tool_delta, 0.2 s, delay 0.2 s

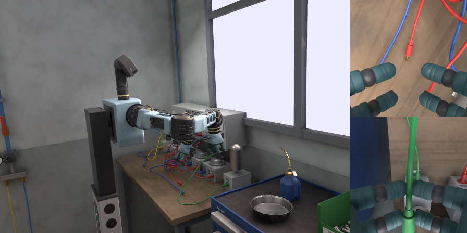R 178 457 1308, 4 100 2, -46 0 89, 1, tips 19 -8 107, 19 9 107, -19 12 106, -19 -12 106. L 5 539 1480, -23 96 15, 57 1 82, 24, tips 19 20 109, 19 -20 109, -19 -20 109, -19 20 109. Base. Camera 674, -1 17 99, 100 7 0

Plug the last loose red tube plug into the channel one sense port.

R500501500500500500499t500516485i500477475m500478478r500522478 L515497568492508524499t500500500i500500500m500500500r500500500 B500500500
